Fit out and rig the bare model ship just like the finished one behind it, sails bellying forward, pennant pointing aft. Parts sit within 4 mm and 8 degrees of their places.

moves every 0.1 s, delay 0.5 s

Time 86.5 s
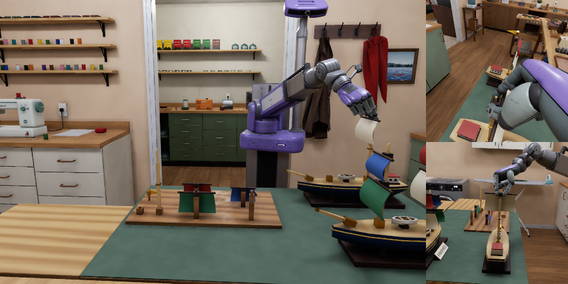C512 R630526481553585492492495400000t515537621i516563622m507533570r492529564l483531556e597495536

R499504501
R500504501
R500505501
R499505501
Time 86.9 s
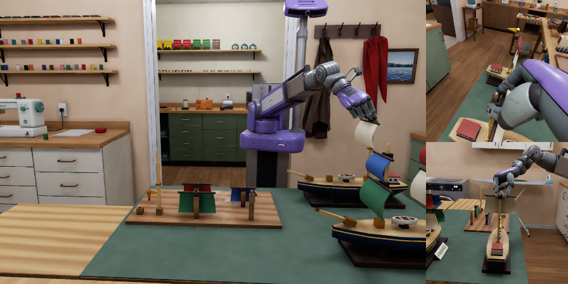C512 R630529480553585492492495400000t515537621i516563622m507533570r492529564l483531556e597497536

R499504501
R499504501
R499505501
R499505501
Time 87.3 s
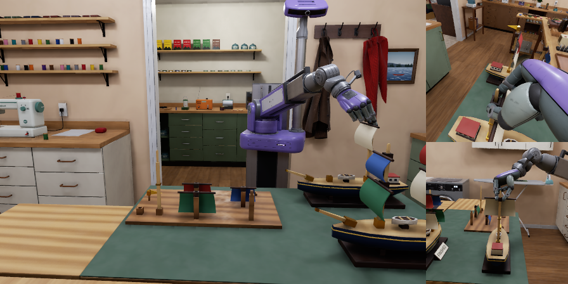C512 R630531480553585492492495400000t515537621i516563622m507533570r492529564l483531557e597499536

R499504501
R499504501
R499504501
R500505501
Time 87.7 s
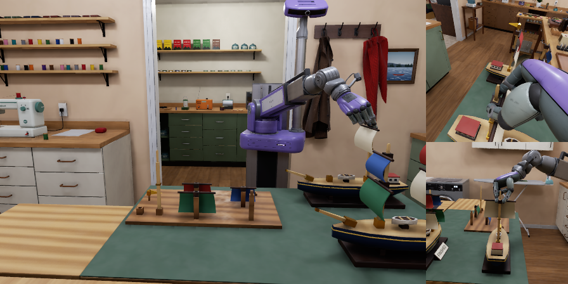C512 R630534480553585492492495400000t515537621i516563622m507533570r492529564l483531556e597502536

R500505501
R499505501
R499505501
R499504501
